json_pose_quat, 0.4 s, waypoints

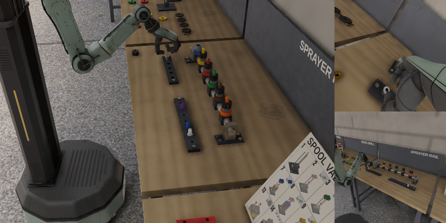R 543 169 844, 0 0 -100, 98 21 0, 15, tips 22 32 129, 23 81 131, 8 52 90, -13 48 80. Base. Camera 501 -1509 1685, 2 82 -58, 100 -3 -1
{"arm": {"position": [0.543, 0.169, 0.844], "rotation": [0.001, 0.627, 0.779, 0.002], "gripper": 0.015, "thumb": [0.022, 0.032, 0.129], "index": [0.023, 0.081, 0.131], "middle": [0.008, 0.052, 0.090], "ring": [-0.013, 0.048, 0.080]}, "base": [0.000, 0.000, 0.000]}

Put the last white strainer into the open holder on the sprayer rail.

{"arm": {"position": [0.543, 0.169, 0.831], "gripper": 0.014, "thumb": [0.022, 0.033, 0.128], "index": [0.023, 0.078, 0.130], "middle": [0.008, 0.053, 0.089], "ring": [-0.013, 0.048, 0.079]}}
